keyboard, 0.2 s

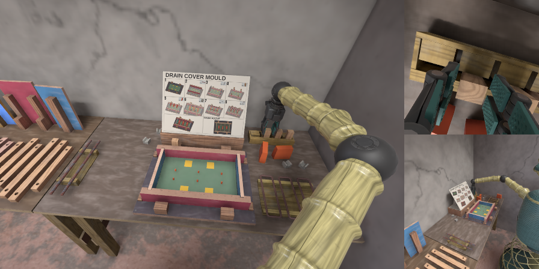R 373 646 771, 0 100 0, 100 0 -8, 43. Base. Camera 1492, 2 67 75, 100 -3 0

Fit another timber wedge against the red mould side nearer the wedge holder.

> x24
